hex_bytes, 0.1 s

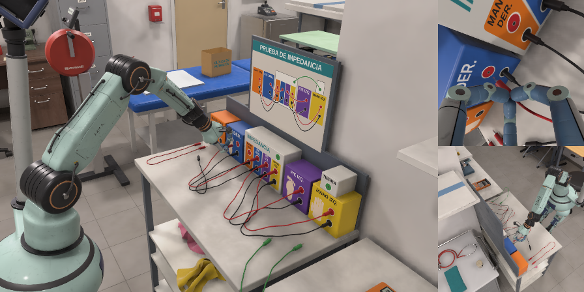R 37 731 1380, 55 78 32, -66 63 -40, 4, tips 0 -11 131, 8 3 133, -9 3 133. Camera 1677, 0 47 88, 100 -1 0

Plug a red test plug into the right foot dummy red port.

8027EB8137F9812803FFF800800800800800800800800800
